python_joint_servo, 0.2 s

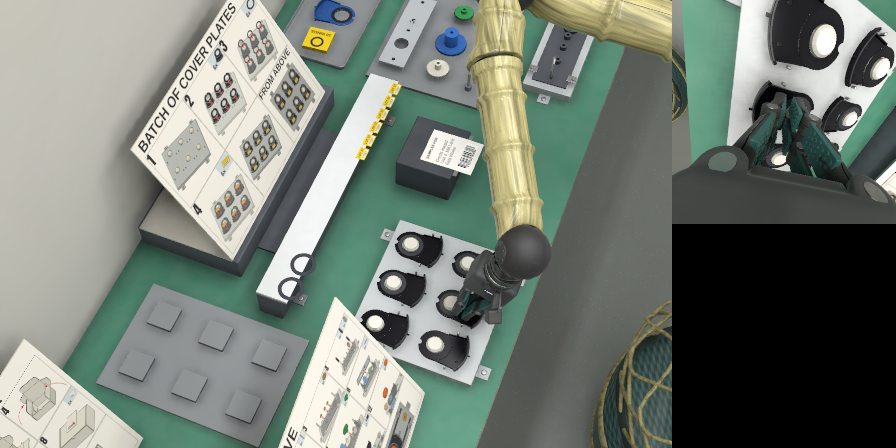R joints 98 26 73 120 72 84 31, 634 10 38, 31 -14 -94, 85 -40 34, 8. Torso joints 579. Base. Camera 828 912 1716, 2 -54 -84, -100 3 -4
arm.servo_j([1.710, 0.462, 1.271, 2.099, 1.249, 1.470, 0.544])
arm.gripper.move(0.008)
torso.move(0.579)
base.move(0.000, 0.000, 0.000)

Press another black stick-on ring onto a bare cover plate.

arm.servo_j([1.713, 0.462, 1.272, 2.101, 1.251, 1.473, 0.546])
arm.gripper.move(0.009)
